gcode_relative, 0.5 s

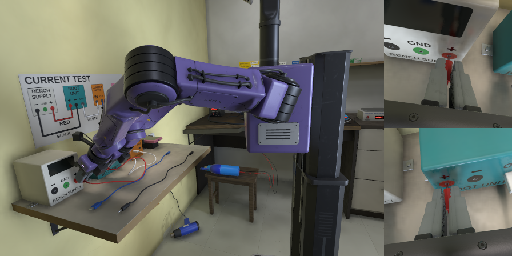R 656 90 58, 72 -15 -67, -21 -98 0, 10. L 678 198 59, 72 -15 -68, -21 -98 0, 10. Base. Camera 146 784 360, 22 -95 -22, -98 -21 -7

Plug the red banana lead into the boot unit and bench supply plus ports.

T1 G91 G1 X11.6 Y-4.5 Z-0.3 A0.0 B0.0 C0.0 S0.0
T2 G91 G1 X12.2 Y-3.8 Z0.2 A0.0 B0.0 C0.0 S0.0
M100 (base) -0.3 0.0 0.1
